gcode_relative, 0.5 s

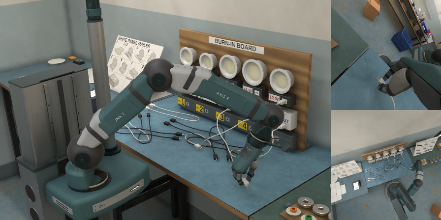R 413 350 49, -19 30 -93, -29 -93 -24, 4, tips 16 33 124, 15 60 126, 7 44 65. Base. Camera 1128 -664 802, -67 64 -38, 70 71 -5

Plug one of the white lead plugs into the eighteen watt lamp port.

G91 G1 X-0.5 Y21.1 Z-0.1 A17.4 B-14.8 C41.5 S0.0
M100 (thumb) 1.3 9.7 -3.7
M100 (index) 1.8 -9.5 -3.9
